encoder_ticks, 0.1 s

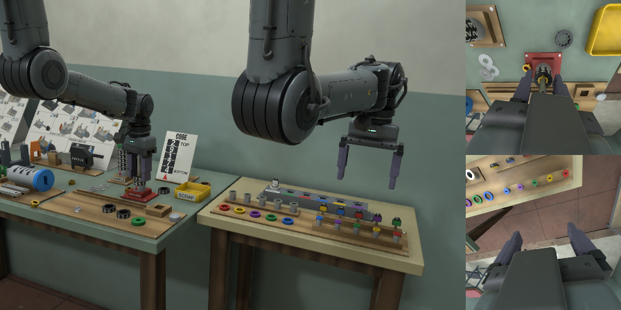R joints -4 -2 16 103 -2 -98 -14, 394 -345 993, 0 0 -100, 0 -100 0, 94. L joints 0 0 6 78 1 -78 -15, 419 285 869, 0 0 -100, -14 -99 0, 44. Torso joints 677. Base. Camera -416 -399 1244, 87 40 -27, 43 -90 5
2002,2031,2233,3217,2022,928,1888,94,2052,2047,2114,2936,2061,1158,1880,44,677,0,0,2048

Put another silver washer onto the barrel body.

2002,2031,2233,3218,2022,928,1888,94,2040,2046,2114,2981,2061,1124,1880,44,677,0,0,2048
